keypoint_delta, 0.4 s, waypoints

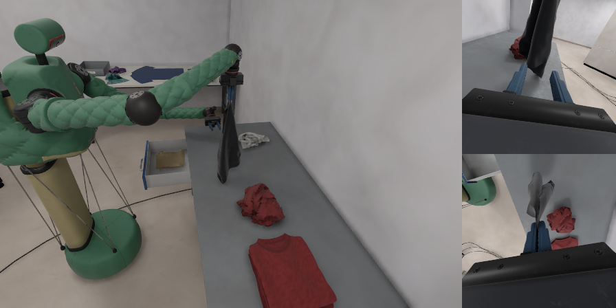R 22 458 1126, 0 100 0, 98 0 21, 2. L -60 793 1394, 31 8 -95, -95 0 -31, 44. Base. Camera 1814, 3 58 81, 100 -5 0

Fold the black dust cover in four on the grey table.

R500500500505500500496500499 L501500500499500499499500499
